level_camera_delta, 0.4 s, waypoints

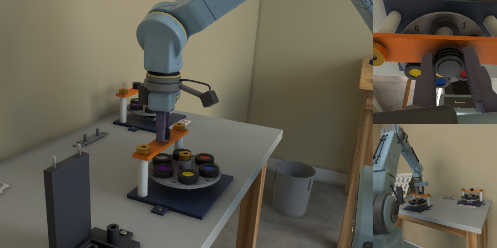R -35 256 688, 0 100 1, 16 -1 99, 27. Base. Camera 367, 2 32 95, 100 -5 0

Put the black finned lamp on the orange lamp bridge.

R500504500500500500491 B500500500
